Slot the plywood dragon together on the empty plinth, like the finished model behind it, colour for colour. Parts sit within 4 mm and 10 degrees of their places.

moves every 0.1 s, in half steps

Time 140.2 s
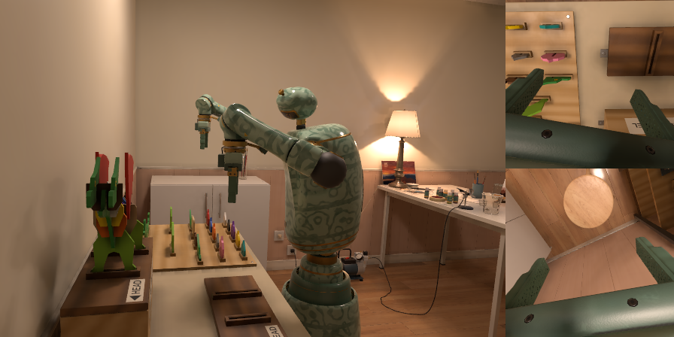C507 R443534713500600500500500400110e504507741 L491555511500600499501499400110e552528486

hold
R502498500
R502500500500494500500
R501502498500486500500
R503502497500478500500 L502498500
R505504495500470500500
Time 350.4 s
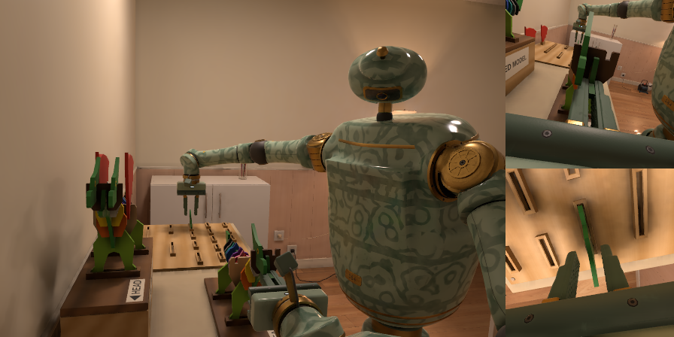C507 R443595615499600499403499476028e512527594 L512567411477499597597501523006e597572364

R500524500
R502520500
R502512500
R500506500
R500502500
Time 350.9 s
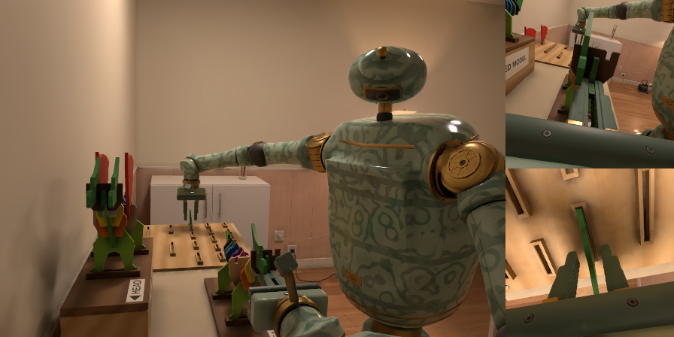C507 R443599615499600499403499476028e511529593 L512567411477499597597501523006e597572364

hold
R502498501500500498471
hold
R500500500
hold
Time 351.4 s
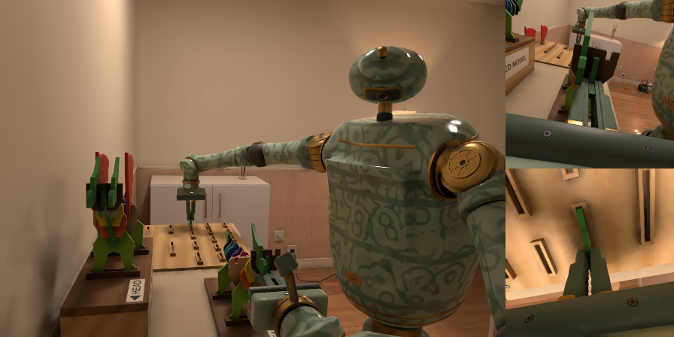C507 R443599615500600499403500476005e510529592 L512567411477499597597501523006e597572364

hold
hold
R500478500
R503456493
R515452459
R531464423
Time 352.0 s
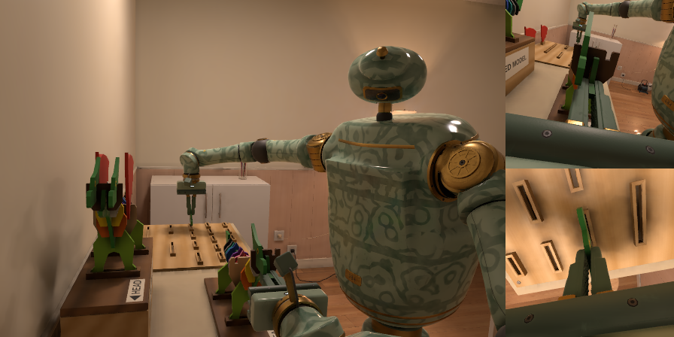C507 R445592609500600500403500476005e514526596 L512567411477499597597501523006e597572364

R539470402
R540470398
R538472399
R538472399
R538472401
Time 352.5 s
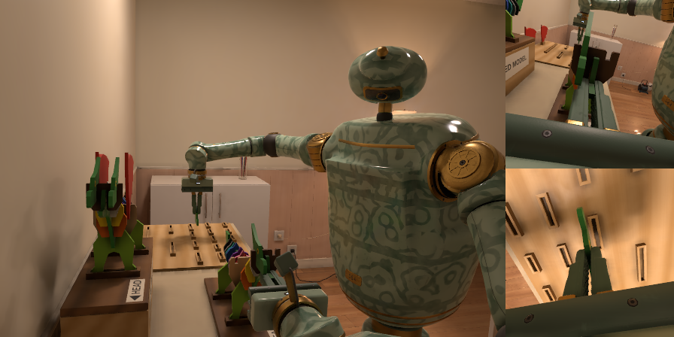C507 R454584583500600500403500476005e524520602 L512567411477499597597501523006e597572364

R538470399
R538470399
R538472399
R538472399
R536470399
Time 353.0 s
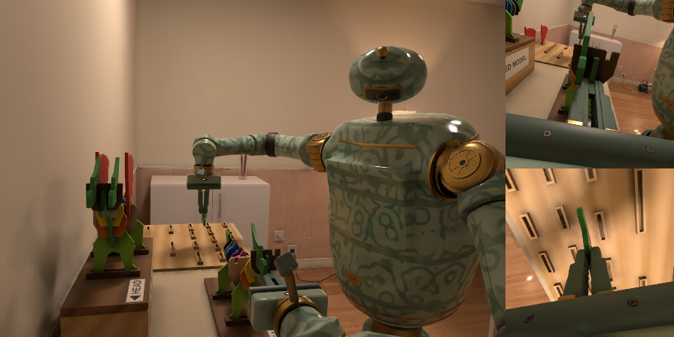C507 R464576557500600500403500476005e522520601 L512567411477499597597501523006e597572364

R538470399
R538470399e460506479
R538470399
R536470399
R536472399
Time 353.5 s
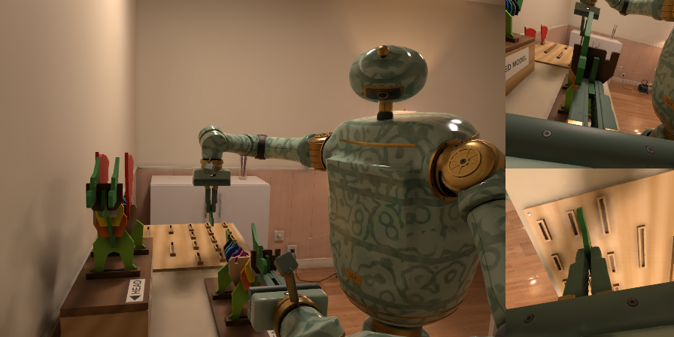C507 R473569530500600500403500476005e511522594 L512567411477499597597501523006e597572364

R536472401
R538470401e438500439
R536470401
R536470401
R536470401
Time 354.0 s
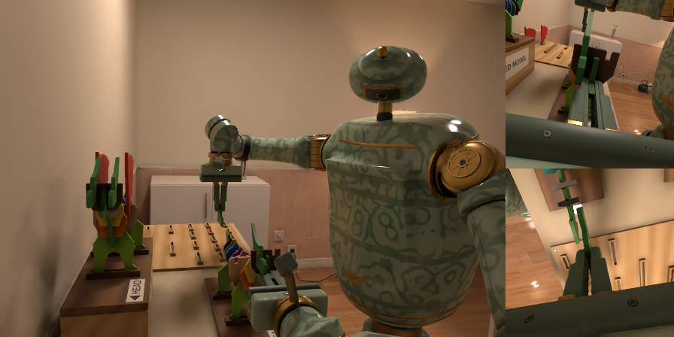C507 R483561504500600500403500476005e495523576 L512567411477499597597501523006e597572364

R538470401
R538472401
R536472401498500500500
R537472403
R537470403
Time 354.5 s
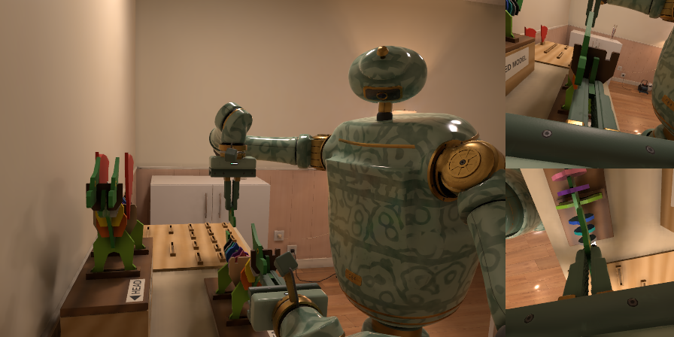C507 R492554477500600500403500476005e483520549 L512567411477499597597501523006e597572364

R537470403
R536470401
R536472401e503484390
R536472401e512484392
R536474401e519480397
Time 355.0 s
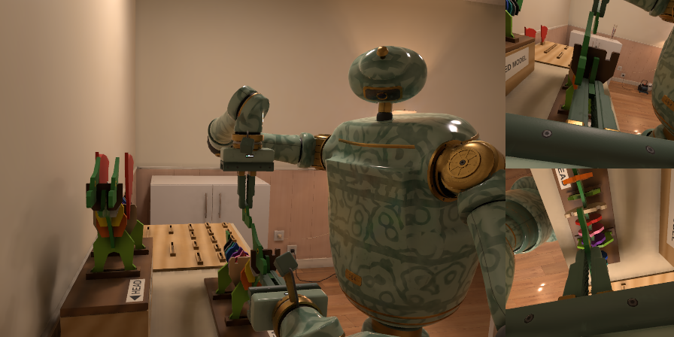C507 R502546451501600500403501476005e482514520 L512567411477499597597501523006e597572364

R536478401e527480397
R538484399
R537492397
R537500397
R536506399
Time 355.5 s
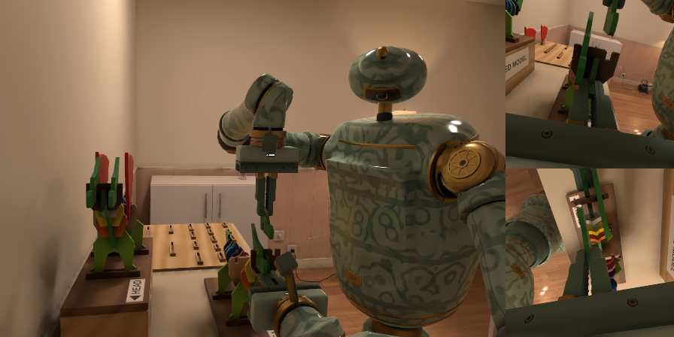C507 R512544424501600500403501476005e492509494 L512567411477499597597501523006e597573364

R533508406
R521510440
R505512478
hold
R499502502
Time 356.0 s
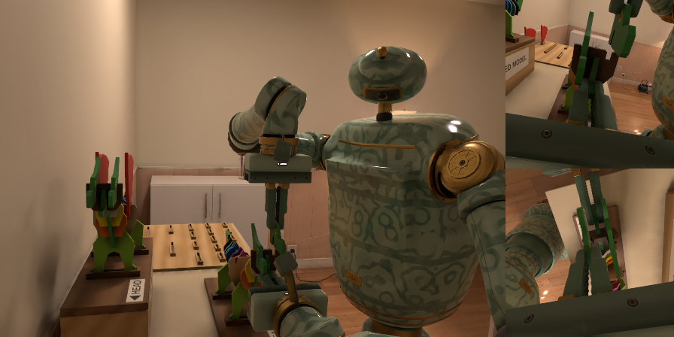C507 R515546414501600499403501476005e499509483 L512567411477499597597501523006e597573364

hold
hold
R499502502500500502500
R497504503
R498510500e498516500
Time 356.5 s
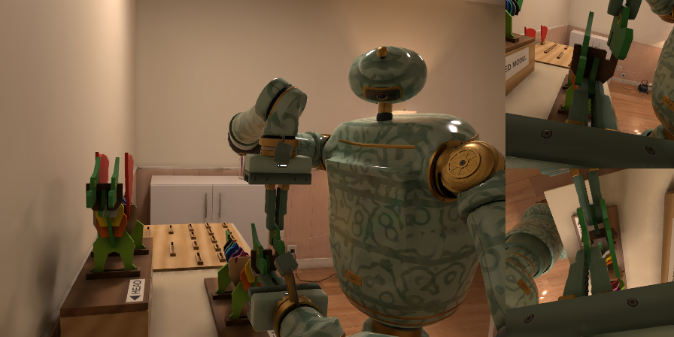C507 R515547414500600499403500476005e499509483 L512567411477499597597501523006e597573364

R500518500
R500524502
R500528502
R500532500
R500532500
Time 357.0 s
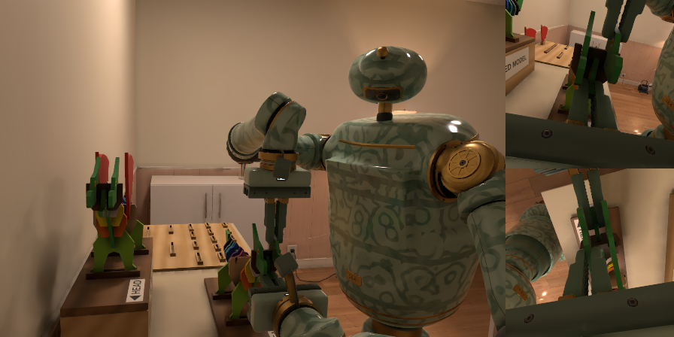C507 R515553414500600499403500476006e498514483 L512568411477498597597501523006e597573364

R500522502
R499514502
hold
hold
R498502500
R498502500499500502510 L502496500500500500511
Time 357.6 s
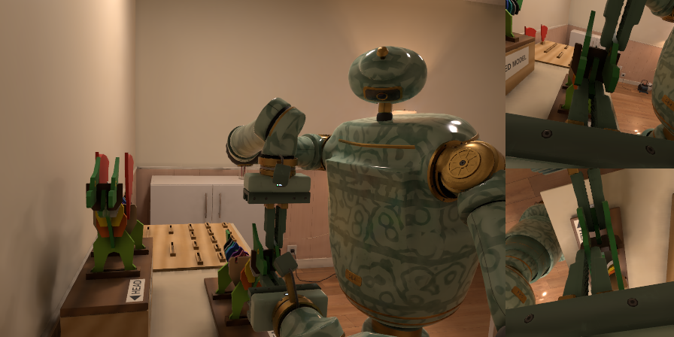C507 R515555414500600499403500476005e498516483 L512568411477499597597501523006e597573364

R498500500499500502507
R500500502 L500500500
hold
hold
hold
